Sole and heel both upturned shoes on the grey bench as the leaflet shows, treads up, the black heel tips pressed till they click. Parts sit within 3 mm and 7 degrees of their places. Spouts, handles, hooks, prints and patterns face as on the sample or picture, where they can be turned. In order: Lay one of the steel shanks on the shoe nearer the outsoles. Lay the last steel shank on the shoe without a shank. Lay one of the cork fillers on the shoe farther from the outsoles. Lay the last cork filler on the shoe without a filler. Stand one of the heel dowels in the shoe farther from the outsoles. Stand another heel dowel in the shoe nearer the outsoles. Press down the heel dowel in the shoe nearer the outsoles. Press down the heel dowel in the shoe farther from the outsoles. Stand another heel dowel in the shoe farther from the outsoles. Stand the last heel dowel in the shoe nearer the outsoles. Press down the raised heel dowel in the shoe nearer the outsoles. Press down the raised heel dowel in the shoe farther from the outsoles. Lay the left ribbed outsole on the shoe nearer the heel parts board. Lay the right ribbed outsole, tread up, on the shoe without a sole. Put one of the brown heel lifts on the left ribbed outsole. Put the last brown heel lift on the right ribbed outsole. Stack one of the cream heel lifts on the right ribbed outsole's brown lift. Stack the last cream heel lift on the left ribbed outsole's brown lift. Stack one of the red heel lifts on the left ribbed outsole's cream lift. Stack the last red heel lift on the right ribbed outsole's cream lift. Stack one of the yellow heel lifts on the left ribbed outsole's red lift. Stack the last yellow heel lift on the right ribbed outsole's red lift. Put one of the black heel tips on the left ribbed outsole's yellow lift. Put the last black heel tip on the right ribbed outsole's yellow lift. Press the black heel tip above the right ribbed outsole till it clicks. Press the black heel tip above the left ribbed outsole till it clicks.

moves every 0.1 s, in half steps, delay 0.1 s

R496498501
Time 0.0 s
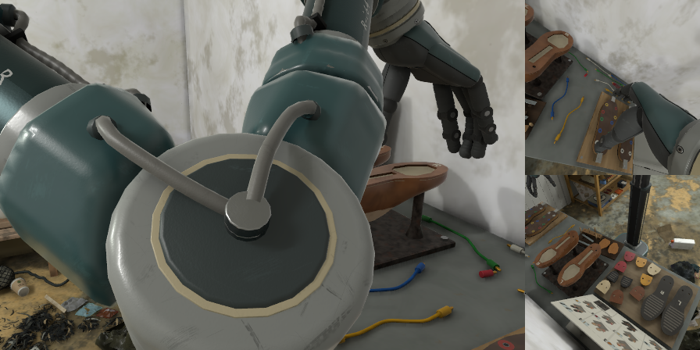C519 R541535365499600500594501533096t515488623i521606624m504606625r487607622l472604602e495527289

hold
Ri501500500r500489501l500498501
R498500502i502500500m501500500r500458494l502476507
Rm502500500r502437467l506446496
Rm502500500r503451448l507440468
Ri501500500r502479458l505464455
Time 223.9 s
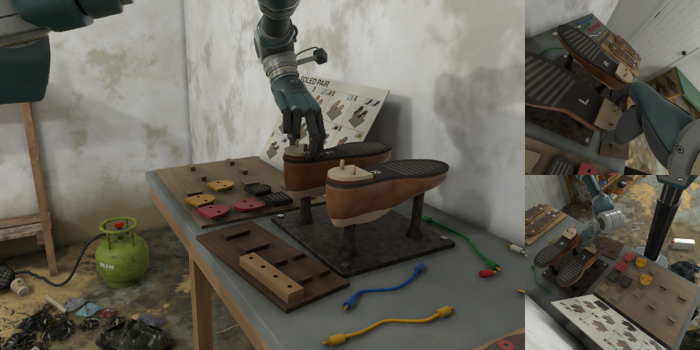C519 R519561461500600500542500409056t515510624i524581625m506581625r490541559l478541553e500479410

Rt500498500i500502500m500502500
Rt500497500i500503500m500503500
Rt500495500i500506500m500506500r500500501l500500501
R498498500t500497500m500505500r500499504l500500502
Rt500499500r500499504l500500503
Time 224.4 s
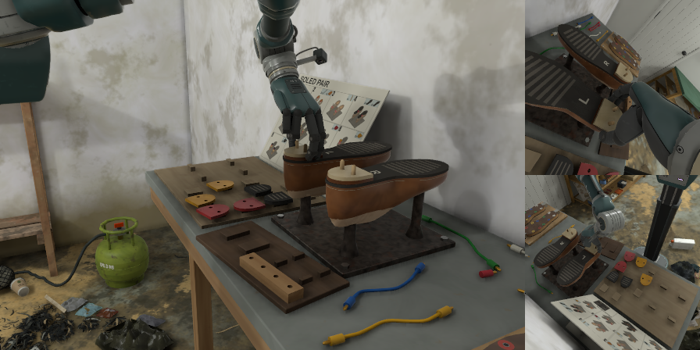C519 R519561461500600500542500409065t515506624i524586626m506586625r490541559l478541553e500479410

Rr500499504l500500503
hold
Rr500500502l500500502
Rr500500502l501499503
hold
R498496500l501499501
R498490500
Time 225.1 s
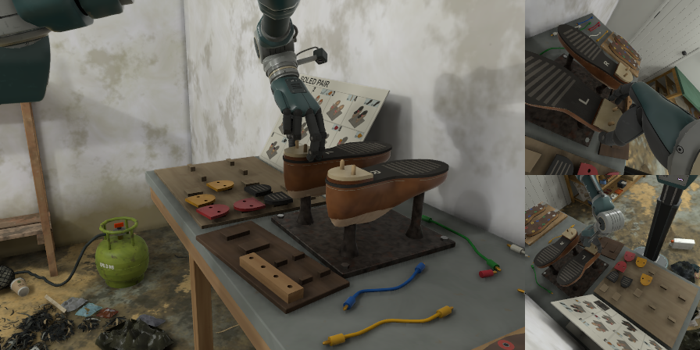C519 R519561461500600500542500409069t515505624i524588626m506588625r490540565l478540560e500479410

R496480501
R492462503
R485444509500498500500
R462442525500494500500e490464514
R438454543500490500500e483456542
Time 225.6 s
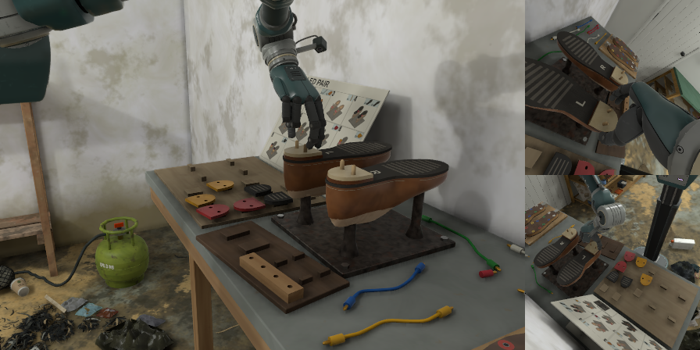C519 R519553461500600500542500409069t515505624i524588626m506588625r490540566l479539560e499475409

R420488556500488500500e480466562
R417524559500488500500e484496570
R428560551500488500500
R440582543500486500500e498558559
R455594532500486500500e501572551
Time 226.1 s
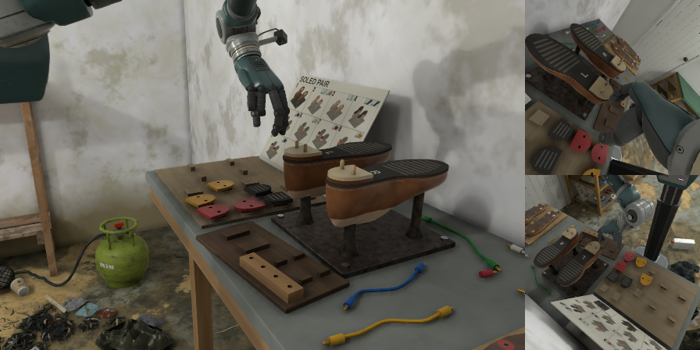C519 R499556476500600500552500415069t515505624i524588626m506588625r490540566l479539560e495474426

R464602525500486500500e498570545
R474604517500488500500e495570539
R482600513502488500500e498580523
R489586506502492500500
R494570503502496500500
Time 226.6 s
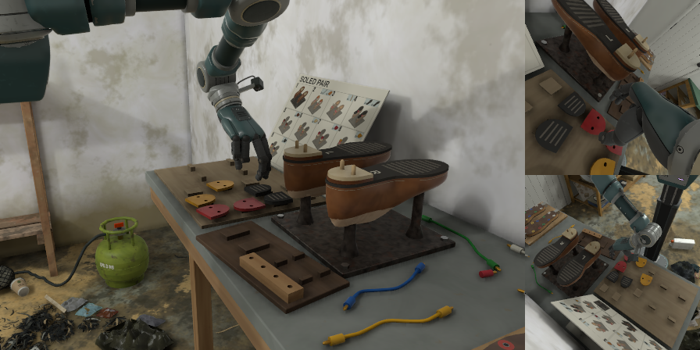C519 R492580481500600500561500421069t515505624i524588626m506588625r490540566l479539560e495490434

R496546503500498498500e499558496
R496528501e502550487
R498512498
hold
hold
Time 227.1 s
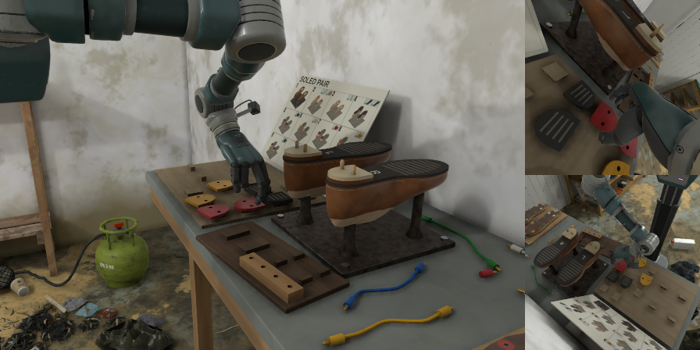C519 R492592481501600500563499422069t515505624i524588626m506588625r490540566l479539560e494502433

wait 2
R498510500
R498522502
R498526502
R498524502e496526501
R496514501e498522498
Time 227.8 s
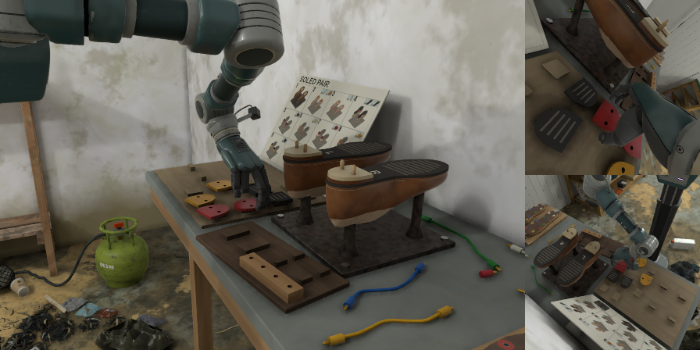C519 R492595481501600500563499422069t515505624i524588626m506588625r490540566l479539560e494505434

hold
hold
R498500500t500507500i500496500m500495500
hold
Rt500506500i500496500m500495500
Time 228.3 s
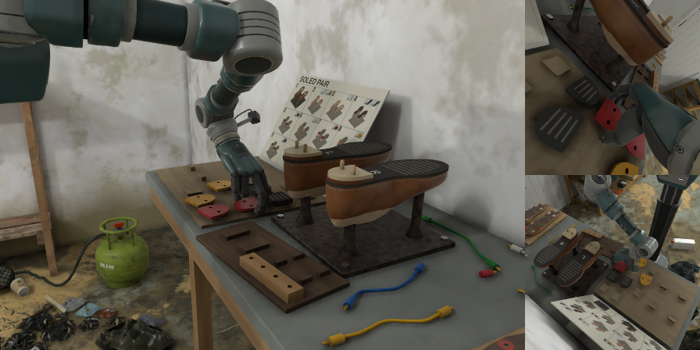C519 R492597481501600500563499422063t515508624i524586626m506586625r490540566l479539560e494507434

Rt500505500i500495500m500495500
Rt500504500m500495500
Rt500499500i500501500m500495500
Rt500503500i500499500m500499500
Rt501508500i499497500m500498499r500501498l500500498
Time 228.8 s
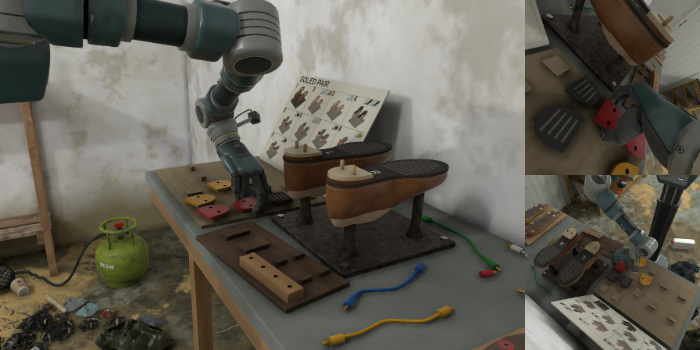C519 R492598481501600500563499422056t515511624i524584626m506580626r490540566l479539560e494507434

Rr500500497
Rm500497499r500500497l501500497
R498494500i500496500r500500497
R498484500r500500497l501500498
R498466500t500507500r500500497l500500498
R498446498
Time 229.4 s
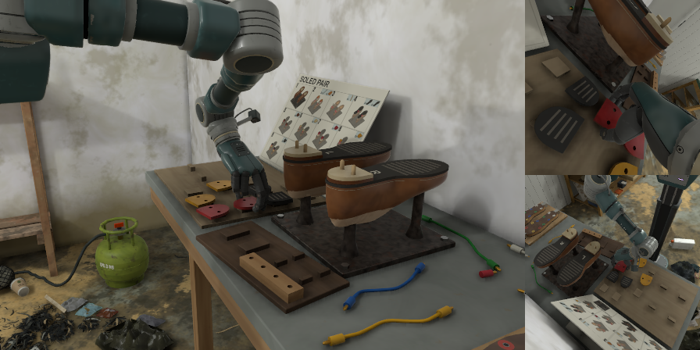C519 R492595481501600500563500422054t515512624i524583626m506581625r490540561l479539556e494505433

R500422498
R500404498500502500500t500506499r499501499l500501499e511444482
R505390495500504500500
R509386492500504500500
R516386485498506500500r500501499l500501499e497390482
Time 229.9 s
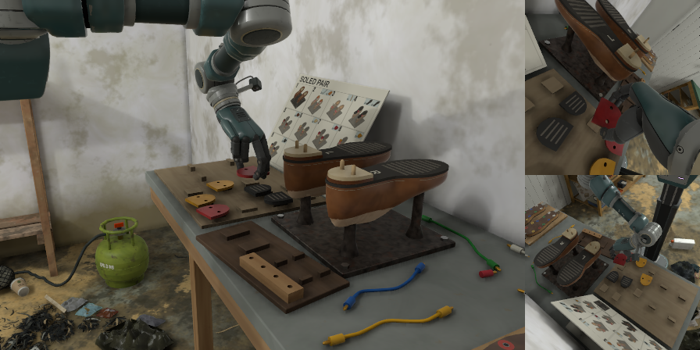C519 R493575480501600500562500421053t515513624i524582626m506581625r490541559l479540554e497494429

R525388479498506500500e488370480
R538396471500506500500e484382466
R554412458500506502500e492418444
R570442447e503460435
R581482441500504500500e511494435
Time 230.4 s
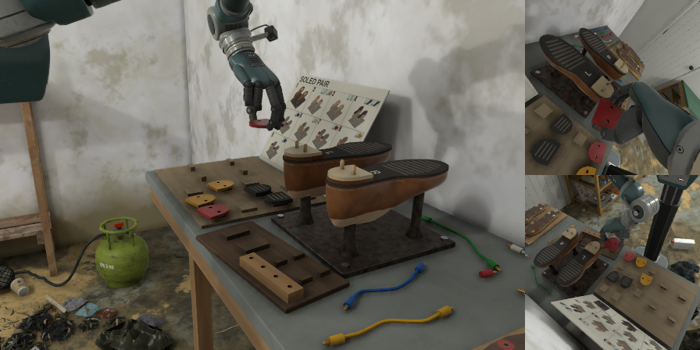C519 R504546472500600500558500418053t515513624i524582626m506581625r490542558l478541553e496466415

R574518447e512512449
R556536460500504498500
R532540476
R512532490
R500520498e508524499
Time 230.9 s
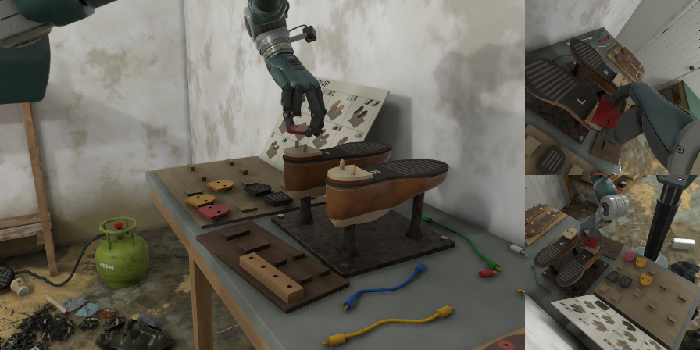C519 R519551461500600500555500417053t515513624i524582626m506581625r490542558l478541553e498469407

hold
hold
hold
hold
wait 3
R494500501500510498500
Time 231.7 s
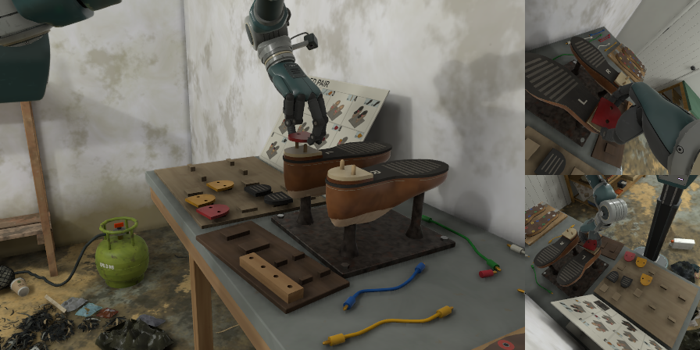C519 R519554461500600500555500417053t515513624i524582626m506581625r490542558l478541553e499472407

R490502500499520494500
R488504500497524492500
R488504500497524494500
R492504499499516496500
R496504499
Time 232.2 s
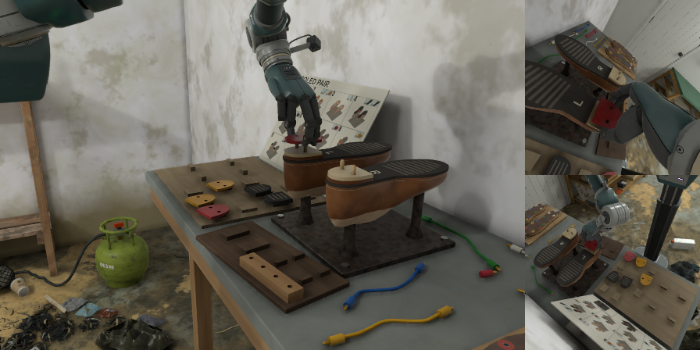C519 R518555461505600498539497408053t515513624i524582626m506581625r490542558l478541553e499474410

R498506498500500500500
R496508501
R496506501
hold
hold
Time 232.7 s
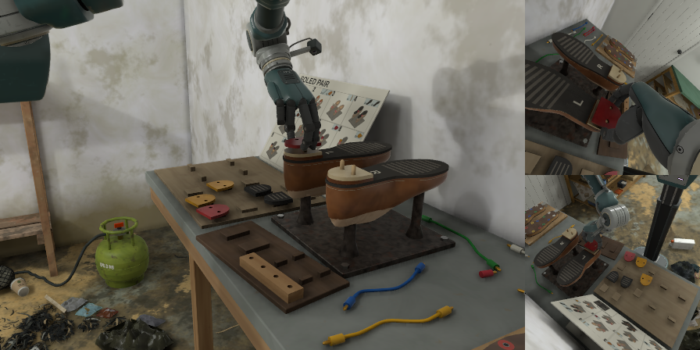C519 R517556460505600498539497408053t515513624i524582626m507581625r490542558l478541553e499475411

hold
R498504500t499506500r500501500
R498508500
R498512500
R496510501
R496506501
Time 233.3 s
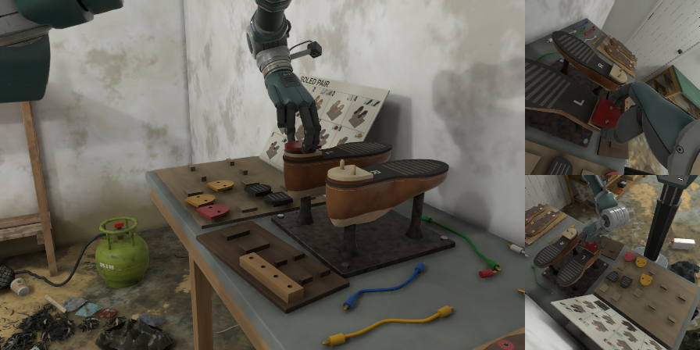C519 R518558460505600498539497408053t514513624i524582626m507581625r490542558l478541553e499476411

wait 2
Rt500504500i500498500m500498500
Rt500501500i500499500m500499500
Rt500499500i500501500m500501500
Rt500499500i500502500
Rt500498500i500502500m500502500
Rt500497500i500503500m500503500
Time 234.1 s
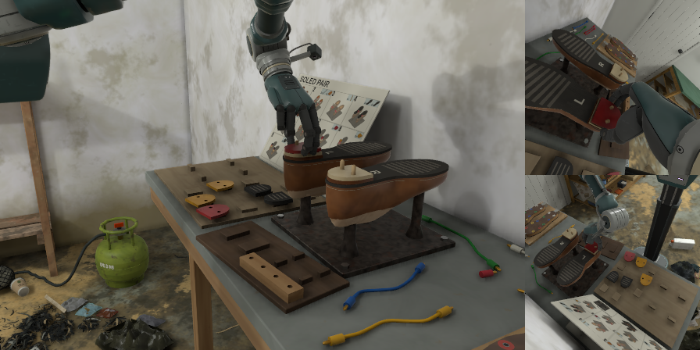C519 R518559460505600499539497408056t515512625i524584626m507582625r490542558l478541553e499476411

Rt500494500i500506500m500506500r500500501l500500501
Rt500493500m500506500r500500503l500500502
Rt500495500i500502500r500501504l501498505
Rr500498505
hold
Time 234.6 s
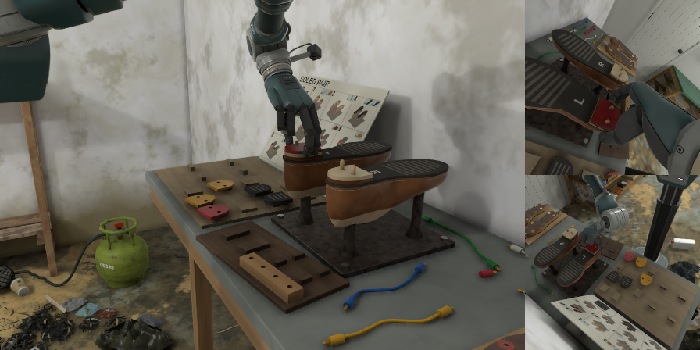C519 R518559460505600498539497408070t514504625i524589626m507589625r490542563l479539557e499476411

Rr500498503l500500502
hold
hold
R496496501r500500501
R496488501
R494478501
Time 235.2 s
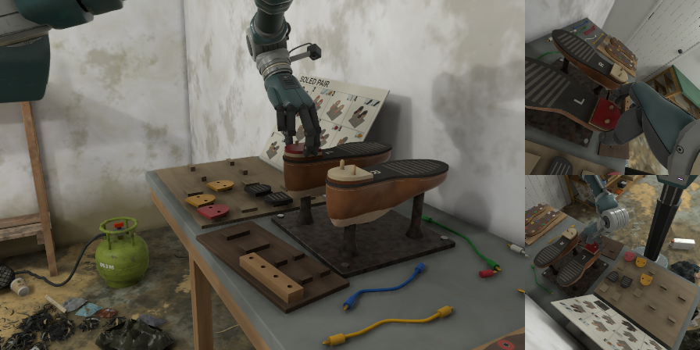C519 R517558460505600498539497408070t514504625i524589626m507589625r490540566l479539559e499476411

R479466506500492500500
R459458511500482500500e491468497
R434466517500464500500e490466502
R416480521500446500500e490472504
R413496523500436502500e493480507
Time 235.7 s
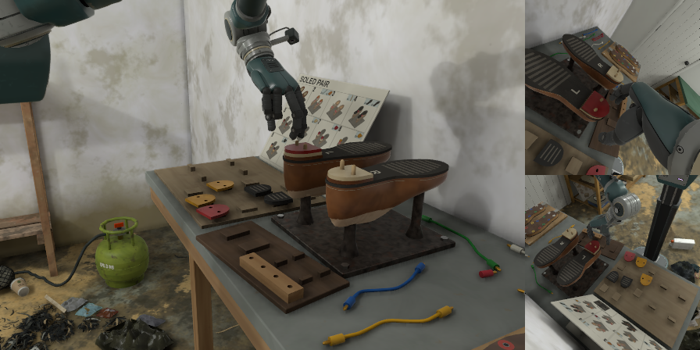C519 R505550464505600500561497421070t515504625i524589626m507589625r490540566l479539559e497468410

R418508520498434502500
R428518518498436502500
R434526517500436502500
R440534516500434502500
R444542514498434502500e502510510
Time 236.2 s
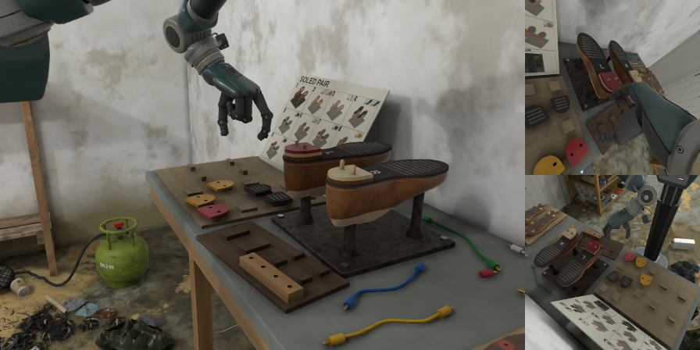C519 R487555468503600502595498469070t515504625i524589626m507589625r490540566l479539559e497468413

R449550513498434502500e502514510
R455554512498434500500e507526505
R463562510500436500500e518556485
R469568509500436502500e518564477
R477578506498436502500e520582460
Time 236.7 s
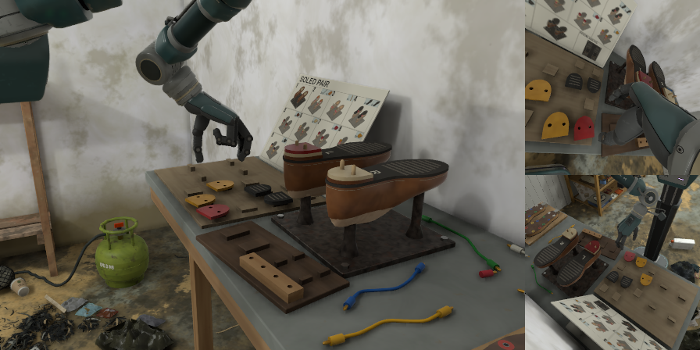C519 R476571471500600501596499529070t515504625i524589626m507589625r490540566l479539559e499478413

R481582505498438500500e519594446
R489582504500448500500e512598441
R494572503502462500500
R496552501502480500500e498566464
R498532502e497554470
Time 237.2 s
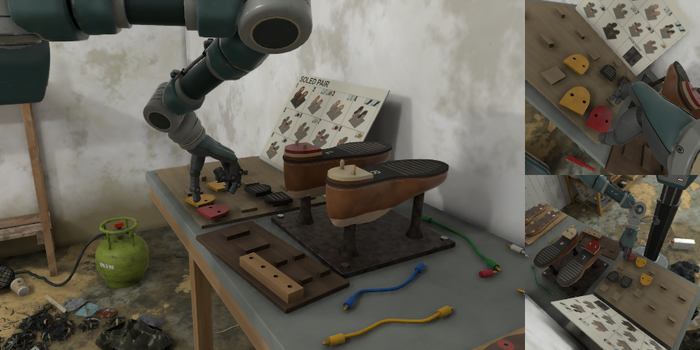C519 R473590472500600500576500565070t515504625i524589626m507589625r490540566l479539559e502499402

R500516500500500500500e497530482
hold
hold
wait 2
R496510501
R496522501e497528492
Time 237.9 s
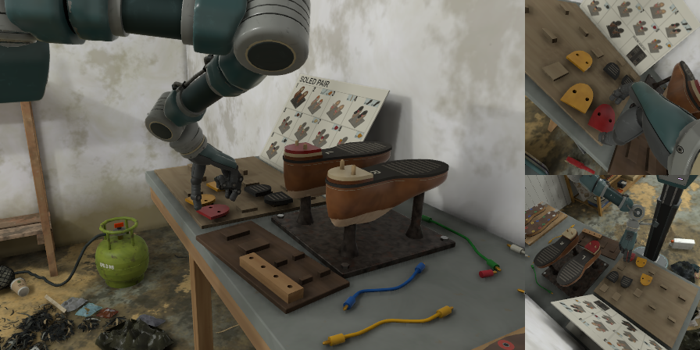C519 R473592472500600500576500565070t515504625i524589626m507589625r490540566l479539559e502502400

R496528501e496534489
R500524500e494534487
R498514500
hold
hold
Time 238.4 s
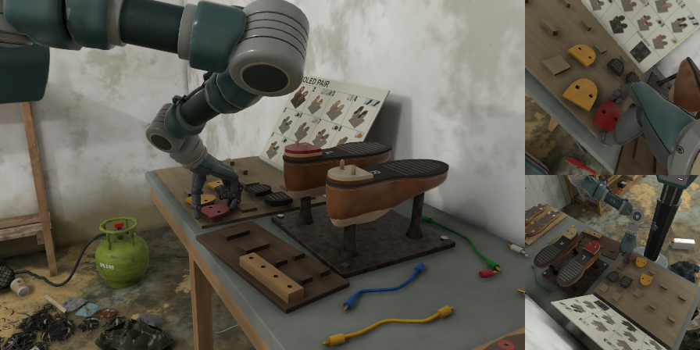C519 R473597472499600500576500565070t515504625i524589626m507589625r490540566l479539559e501509398

Rt500502500i500499500m500497500
Rt500504500i500497500m500495500
Rm500495500
Rt500504500i500496500m500495500
Rt500504500i500496500m500495500
Ri500496500m500495500
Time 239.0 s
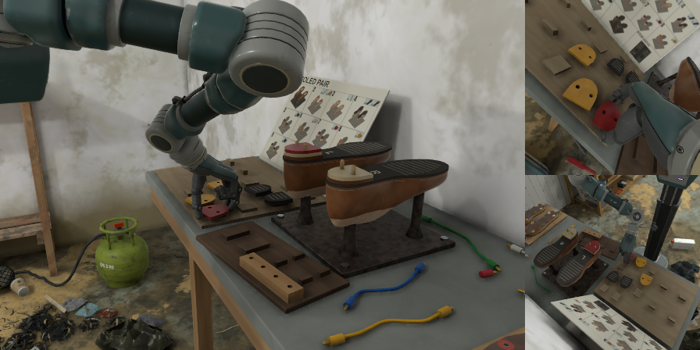C519 R473597472500600500576500565061t515508625i524585626m507583625r490540566l479539559e501510398

Rt500499500i500496500m500501500
Ri500495500m500501500
Ri499500500
Rt501505500i499500500m500497500r500500499
Rt501509500i500499500m500495500r500500497l500500497
Rt501507500
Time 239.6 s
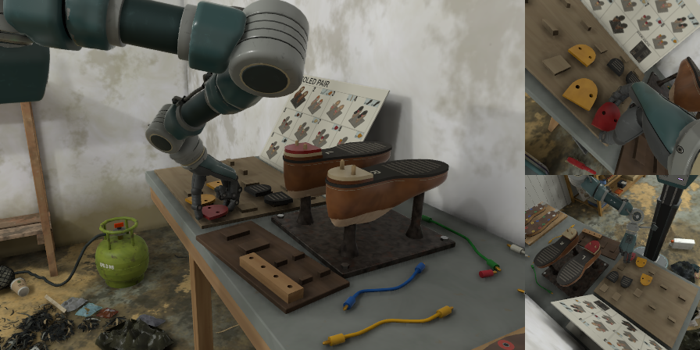C519 R473597472500600500576500565060t515507625i523582626m507582625r490540566l479539559e501509398

R498498502t500507500i500496499m500496499r500500497l501500497
R498490502r500500497l501501498
R498476500r500500497l501501498
R500454498500490500500i500498500l500501498
R505434495500478500500r500501498e506436464
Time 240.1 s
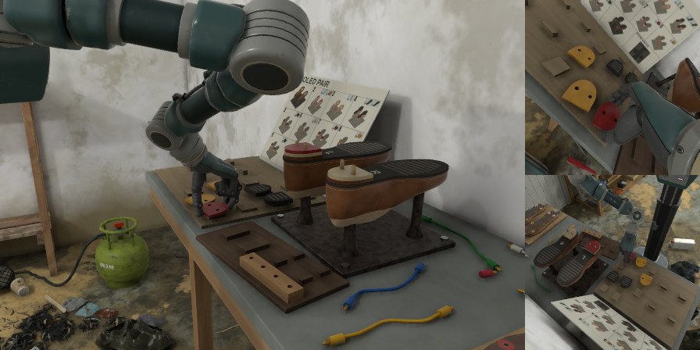C519 R473595472500600500576500565058t515508625i524581625m507581625r490540561l479540555e501508398

R516420487500460500500e500418431
R525414479498444500500
R532418472498436500500r499501499l500500499e475434380
R534428472500434500500e467450388
R532444474502440500500e469442424
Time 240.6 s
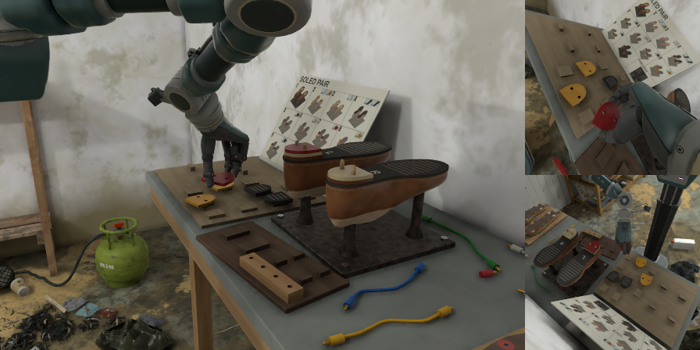C519 R479574467499600499540501591058t515508625i524581625m507581625r490541559l478541553e498487373

R529454479502446500500e475414470
R525464481500452500500e479406496
R524470486500462500500e483422505
R520476486500470500500e486460498
R516480487500470500500e492506475
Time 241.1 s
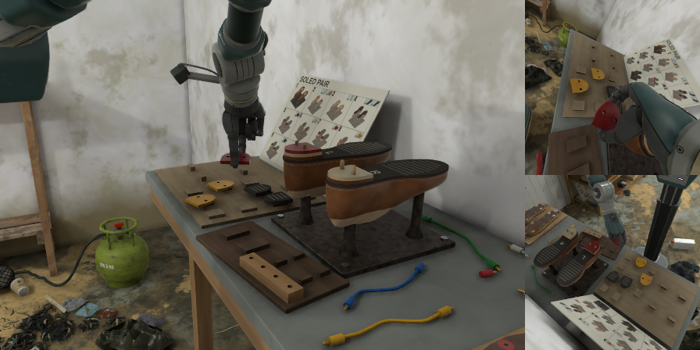C519 R487564462499600500501500600058t515508625i524581625m507581625r490541559l478541553e493470369

R514482485500470500500e495542458
R519478480498460500500e496568452
R530470475498446500500e498570464
R537466469500436500500e501550484
R539466469502432500500e507526505
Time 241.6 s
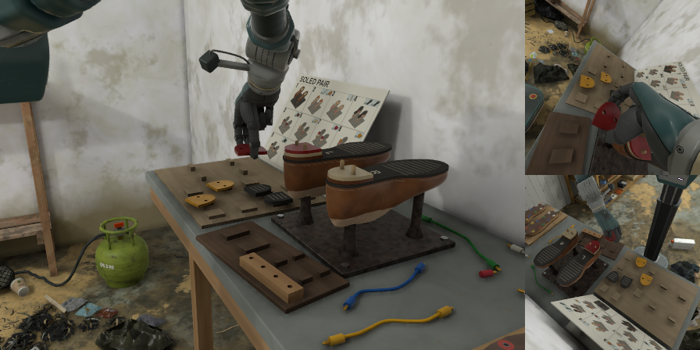C519 R495557456499600499462501593058t515508625i524581625m507581625r490542559l478541553e491481360

R541466469500432500500e511514518
R543468468500432500500e515506530
R545472466500432500500e517496538
R546474464498432500500
R548474463498432498500
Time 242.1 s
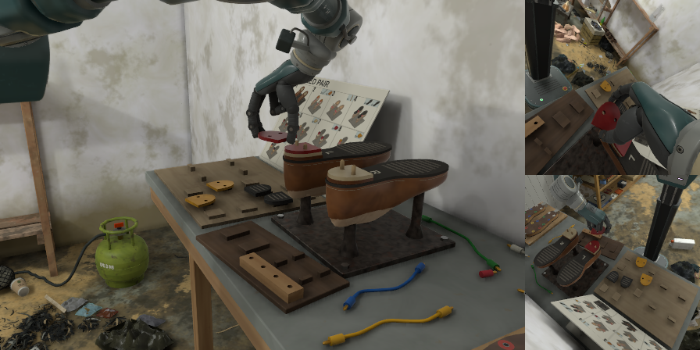C519 R507549447499600500416499554058t515508625i524581625m507581625r490542559l478541553e495482368

R552478461498434498500
R556482458498434498500e517494554
R559486453498432498500t499507499e513484555
R563494451497432496500e513490553
R568502448497434496500e513498551
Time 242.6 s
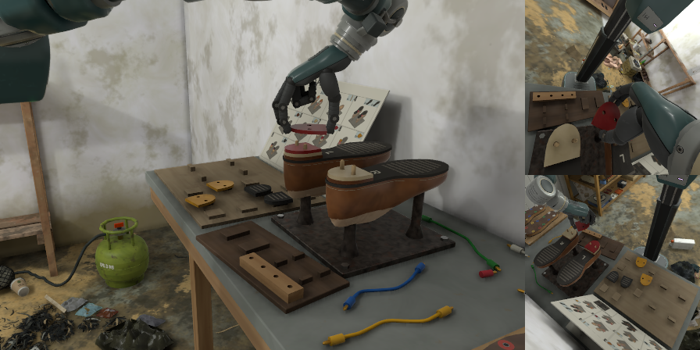C519 R520544437498600500400498503058t515509624i524581625m507581625r490542559l478541553e498481377

R561522453495442497500e512508547
R547542466497452496500
R527548479497468496500
R510536490
R502520498
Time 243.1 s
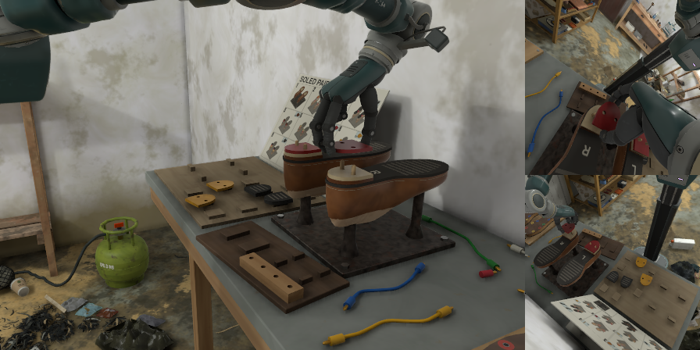C519 R535552426499600499410499456058t514509624i524581625m507582625r490542559l478541553e501484386

hold
hold
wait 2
Rt501506500i499497500
hold
hold
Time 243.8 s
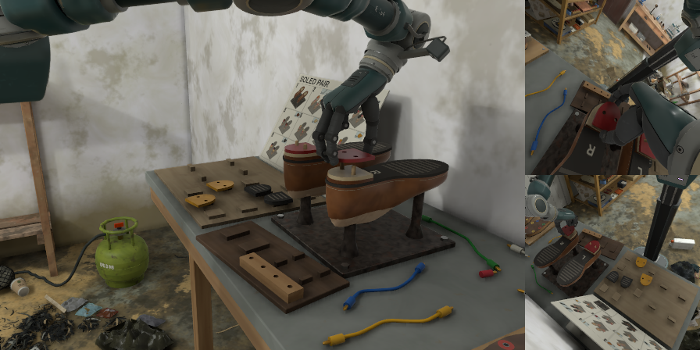C519 R535554426500600499410499456058t514509624i524581625m507582625r490542559l478541553e501485387

R494504499
R493508495
R493508495
R496506499
R496506501
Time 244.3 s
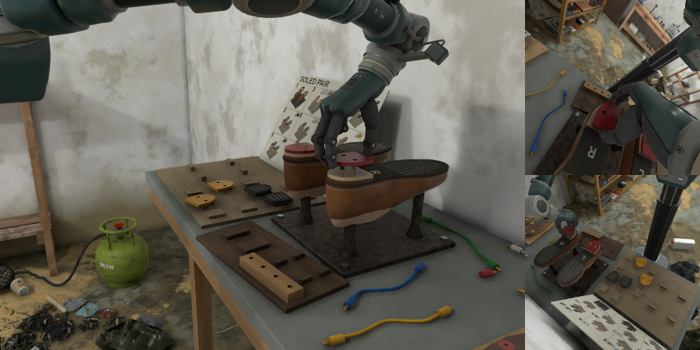C519 R534555425500600499410500456058t515508624i524581625m507581625r490542559l478541553e501485386

R496508503
hold
hold
hold
R496502501
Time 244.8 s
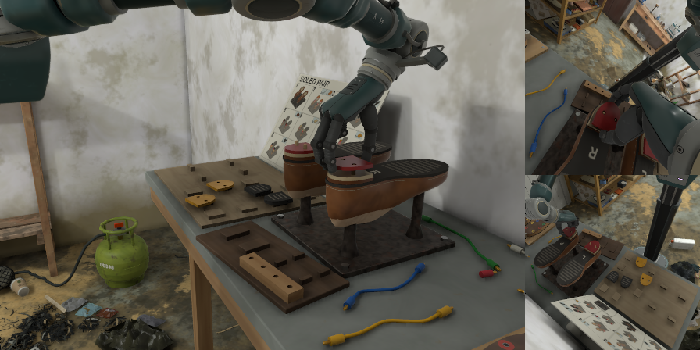C519 R534557426500600499410499456058t515508624i524581625m507581625r490542559l478541553e501486386

R496506501
R496510501
R498508500
R498506500
hold
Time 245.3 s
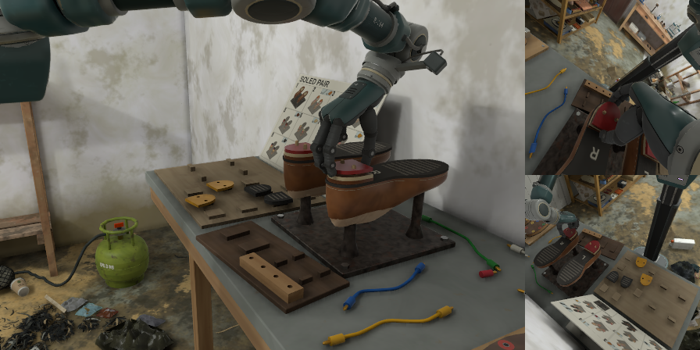C519 R534559426500600499410499456058t515509624i524581625m507581625r490542559l478541553e501487386

hold
R496498501
Rt500505500i500498500
Rt500502500i500499500m500499500
Rt500499500i500501500m500501500
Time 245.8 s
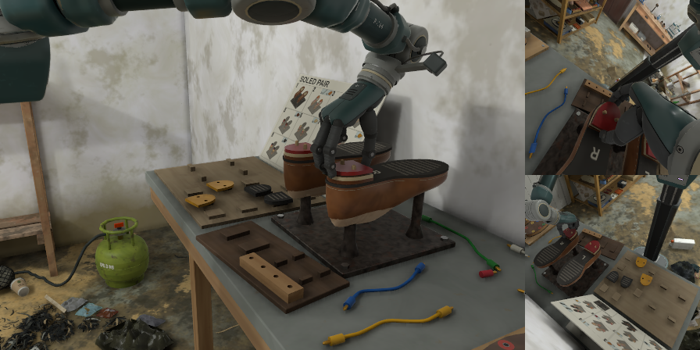C519 R534559426500600499410499456059t515508624i524582625m507582625r490542559l478541553e501487386

Rt500499500i500502500m500502500
Rt500498500i500502500m500502500
Rt500498500i500503500m500503500
Rt500496500i500506500m500506500r500500501l500500501
Rt500498500i500505500m500505500r500500503l501498503
Rr500500504
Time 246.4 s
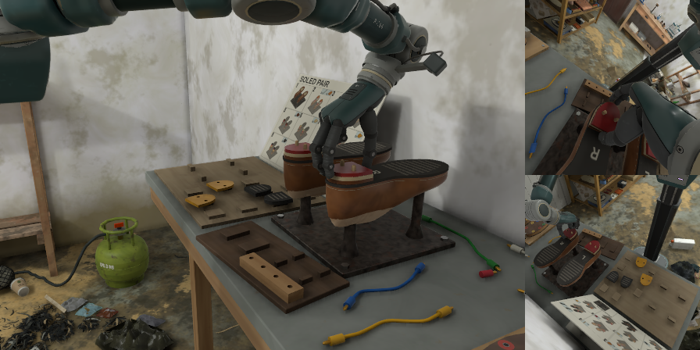C519 R534559426500600499410499456068t514504624i524587625m507587625r490541559l478541553e501487386

Rl501498503
Rr500500502l500500502
Rr500500502l500500502
Rr500500502
Rr500500502l500500502
R496496501
R496488501r500499501
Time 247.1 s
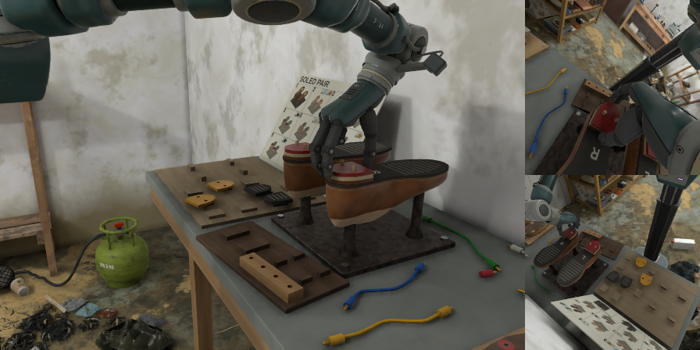C519 R534559426500600499410499456070t514504624i524589625m507589625r490541565l478539559e501487386

R496476503
R489456508500498500500e496476499
R475440519e496466499
R450440541500496500500e496470501
R428454563500494500500e497478509
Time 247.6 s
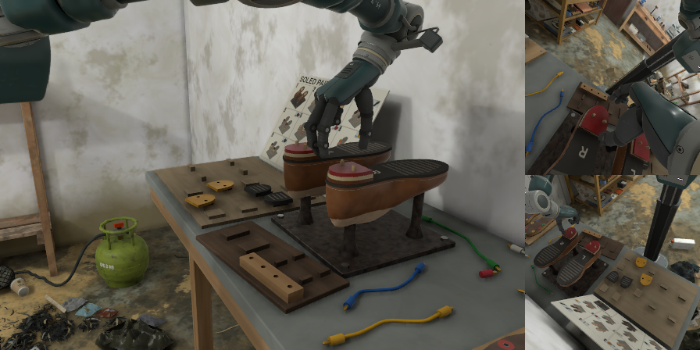C519 R531549428500600499410500456070t514504624i524589625m507589625r490540566l478539559e500482385

R414476578500494500500e502486524
R409494583500494500500e503492532
R406508581500492500500e505498542
R406516581500492502500e505502550
R408526579500492502500e504506560
